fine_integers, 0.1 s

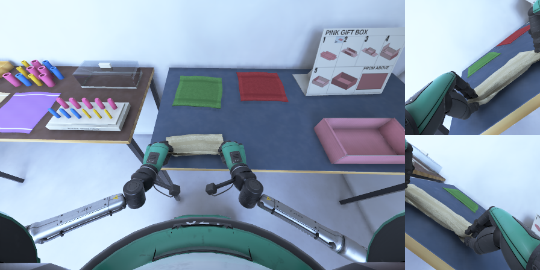R 389 -79 31, 51 12 -85, 84 11 53, 2, tips 17 34 125, 24 50 126, 3 52 127, -12 47 122, -28 49 109. L 387 129 28, 51 -12 -85, -84 13 -52, 4, tips 14 -36 124, 19 -55 127, 4 -55 126, -13 -47 122, -28 -49 109. Base. Head 0 52. Camera 103 0 567, 56 0 -83, 0 -100 0
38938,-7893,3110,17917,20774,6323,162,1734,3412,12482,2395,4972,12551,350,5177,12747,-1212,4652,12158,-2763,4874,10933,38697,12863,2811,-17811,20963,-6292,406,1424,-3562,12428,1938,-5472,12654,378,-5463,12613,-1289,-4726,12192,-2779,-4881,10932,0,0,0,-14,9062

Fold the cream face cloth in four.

38941,-7891,3234,17908,20776,6311,0,1583,4012,12182,2145,5272,12501,397,5577,12497,-1311,6058,12307,-2963,6074,11083,38702,12965,2936,-17814,20953,-6294,0,1574,-4062,12128,2088,-5572,12454,378,-5963,12463,-1339,-6076,12342,-2979,-6131,11082,-4,8,1,-11,9062
